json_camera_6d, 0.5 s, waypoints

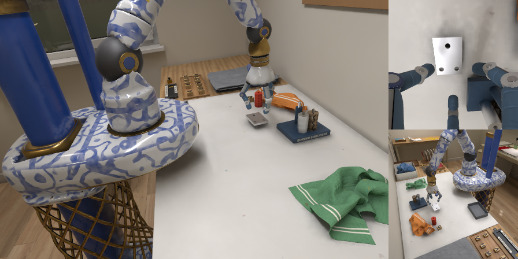R 237 -84 862, 16 86 49, 93 3 -37, 64, tips 0 -41 146, 36 20 147, -33 19 146. Base. Camera 463, -13 -86 -49
{"arm": {"position": [0.237, -0.084, 0.862], "rotation": [0.334, -0.512, 0.791, 0.928, 0.035, -0.370], "gripper": 0.064, "thumb": [0.000, -0.041, 0.146], "index": [0.036, 0.020, 0.147], "middle": [-0.033, 0.019, 0.146]}, "base": [0.000, 0.000, 0.000]}

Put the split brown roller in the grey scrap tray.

{"arm": {"position": [0.328, -0.116, 0.763], "rotation": [0.491, -0.667, 0.561, 0.748, -0.009, -0.664], "gripper": 0.066, "thumb": [0.000, -0.040, 0.146], "index": [0.036, 0.020, 0.147], "middle": [-0.034, 0.020, 0.147]}, "base": [0.000, 0.000, 0.000]}
